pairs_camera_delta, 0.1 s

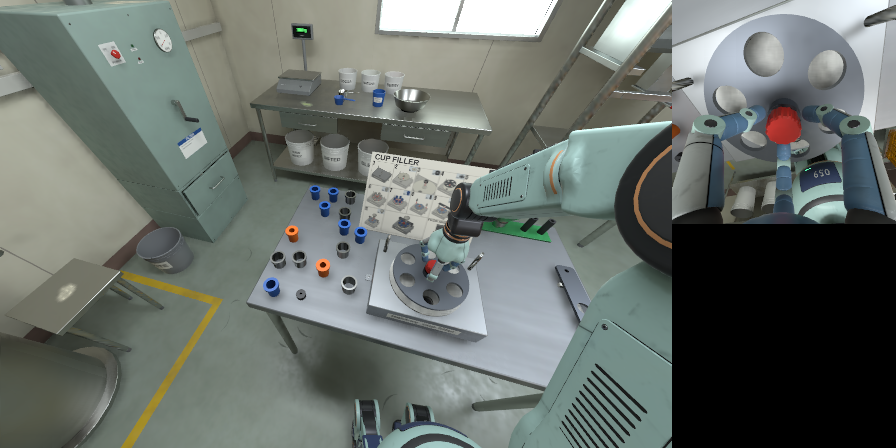R 278 122 635, 0 66 75, 48 66 -58, 48, tips 0 -33 147, 28 16 147, -28 16 146. Base. Camera 706, 0 -66 -75

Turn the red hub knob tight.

position x=+0 y=+0 z=+0 rotation rx=+0.0 ry=-18.2 rz=-20.6 grip=+1 thumb thumb_x=+0 thumb_y=+0 thumb_z=+0 index index_x=+1 index_y=+0 index_z=+0 middle middle_x=+1 middle_y=+0 middle_z=+0 | base forward=+0 left=+0 turn_left=+0.0
